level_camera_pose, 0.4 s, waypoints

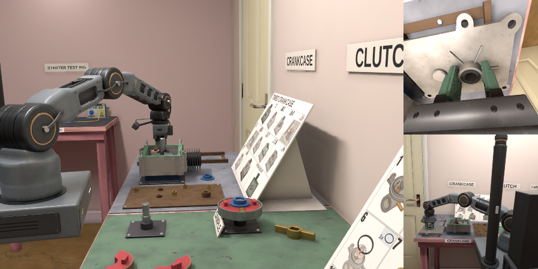R -167 320 1485, 0 100 0, -5 0 100, 36. Base. Camera 354, 0 17 98, 100 2 0
R458580621500600500495500600036 B500500500

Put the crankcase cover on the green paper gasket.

R459556618500600500495500600026
